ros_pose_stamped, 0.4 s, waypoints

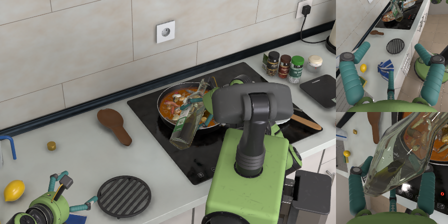R 293 -504 137, 69 1 -73, -28 -92 -28, 86. L 467 87 322, -17 -90 -39, -98 12 13, 102. Camera 13 926 1376, 19 -74 -64, -97 -26 1
right_pose: {position: {x: 0.2928, y: -0.5039, z: 0.1375}, orientation: {x: -0.910, y: 0.185, z: -0.361, w: 0.081}}
right_gripper: {position: 0.0856}
left_pose: {position: {x: 0.4671, y: 0.0869, z: 0.3222}, orientation: {x: 0.579, y: -0.601, z: 0.319, w: 0.448}}
left_gripper: {position: 0.1020}

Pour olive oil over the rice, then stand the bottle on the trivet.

right_pose: {position: {x: 0.2923, y: -0.5038, z: 0.1387}, orientation: {x: -0.910, y: 0.186, z: -0.361, w: 0.084}}
right_gripper: {position: 0.0757}
left_pose: {position: {x: 0.4668, y: 0.0873, z: 0.3224}, orientation: {x: 0.579, y: -0.601, z: 0.320, w: 0.448}}
